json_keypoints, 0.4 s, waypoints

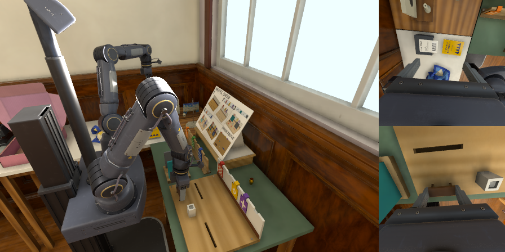R 319 -147 28, -8 0 -100, 0 -100 0, 64. L 312 559 322, 0 0 -100, 0 -100 0, 110. Base. Camera 190 -758 719, 25 83 -49, 95 -31 -3
{"right": {"points": [329.0, -146.5, 147.5, 319.2, -104.8, 27.9, 319.5, -188.4, 27.9]}, "left": {"points": [312.3, 559.5, 442.4, 312.1, 494.3, 322.5, 312.1, 624.3, 322.3]}, "base": [0.0, 0.0, 0.000]}

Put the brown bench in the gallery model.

{"right": {"points": [320.7, -144.7, 144.5, 318.2, -105.7, 24.2, 318.3, -185.7, 24.8]}, "left": {"points": [312.5, 559.4, 442.5, 312.3, 494.3, 322.5, 312.3, 624.3, 322.4]}, "base": [0.0, -0.1, 0.000]}
